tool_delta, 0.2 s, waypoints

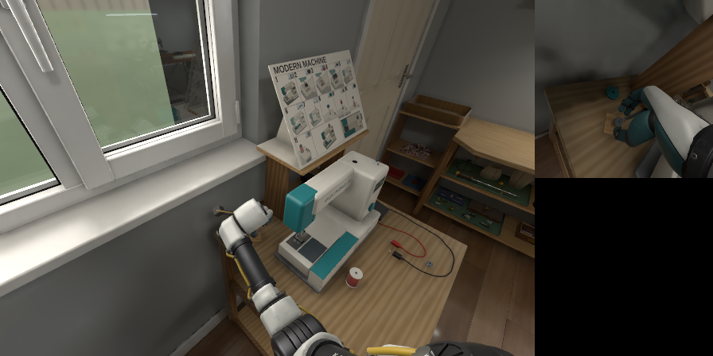R -19 650 554, 1 100 5, 17 -5 98, 31, tips 15 24 124, 24 70 125, 6 70 125, -10 40 66, -21 39 60. Base. Head -33 34. Camera 1415, 2 61 79, 100 -4 0

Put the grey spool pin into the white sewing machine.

R499499499500500500492t500505500i500496500m500495500r500500499l501500500 B501500500 E501500
